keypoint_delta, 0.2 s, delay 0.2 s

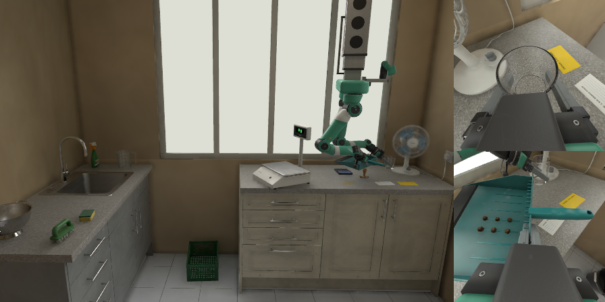R 1020 666 2318, 58 56 59, 64 12 -76, 3. L 1298 716 2497, 71 60 -38, -47 0 -88, 74. Base. Camera 1729, 0 24 97, 100 0 0

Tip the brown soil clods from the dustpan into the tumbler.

R534488456557469463543469465 L514503492490499498493499473 B500500500
